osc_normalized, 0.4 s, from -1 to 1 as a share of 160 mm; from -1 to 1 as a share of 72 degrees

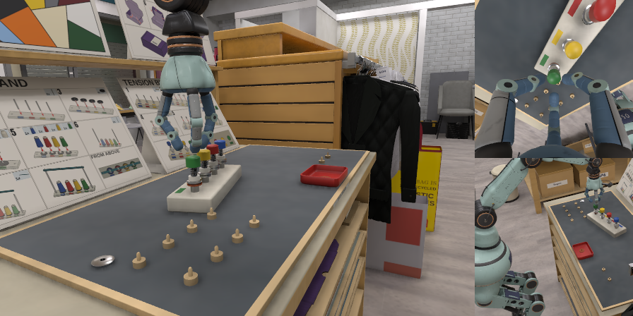R 578 51 130, 0 0 -100, -95 -31 0, 32, tips 0 -24 146, 21 12 146, -20 12 146. Base. Camera 228 502 221, 48 -85 -21, -87 -49 -4

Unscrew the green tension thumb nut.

[0.004, -0.003, -0.131, 0.000, 0.000, 0.000, 0.66, 0.000, 0.021, -0.003, -0.026, -0.014, -0.001, 0.020, -0.012, 0.000, 0.000, 0.000, 0.000]
